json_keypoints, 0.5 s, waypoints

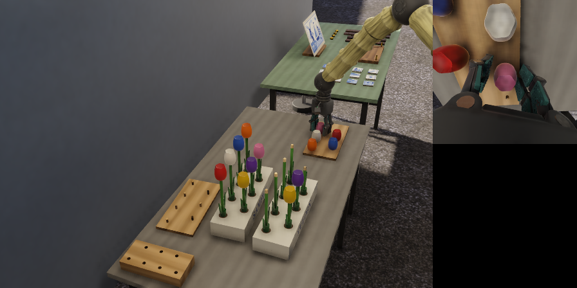R 675 -711 36, 0 0 -100, 91 -43 0, 56. Base. Camera 460 1028 1043, 33 -78 -53, -93 -36 -5
{"arm": {"points": [675.3, -711.4, 155.7, 640.7, -695.1, 35.8, 709.3, -727.3, 35.6]}, "base": [0.0, 0.0, 0.000]}

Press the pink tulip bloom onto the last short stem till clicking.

{"arm": {"points": [675.1, -711.0, 155.8, 654.2, -701.1, 35.9, 695.6, -720.6, 35.8]}}
